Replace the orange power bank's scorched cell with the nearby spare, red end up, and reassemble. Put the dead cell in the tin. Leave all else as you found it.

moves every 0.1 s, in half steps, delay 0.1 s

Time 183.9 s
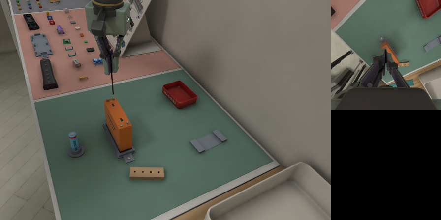C542 R474585384500600500597500477002e389546405

R503500496500616500500e504496498
R503500496500610500500
R503500496500570500500
hold
hold
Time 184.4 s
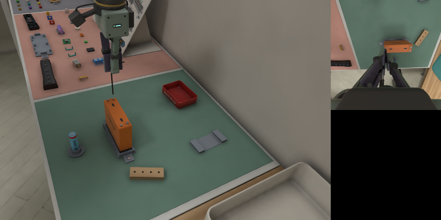C542 R475585383500600499540500408002e391548406

hold
hold
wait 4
R499506503
R499512503497500499500
R499514503
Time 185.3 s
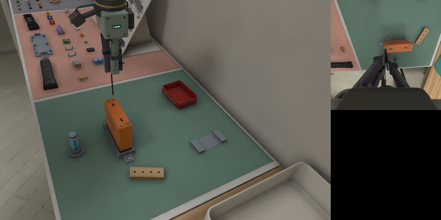C542 R475586383500600499539499408002e391548406

R500514500
R500512500
R500510500
hold
R500502500
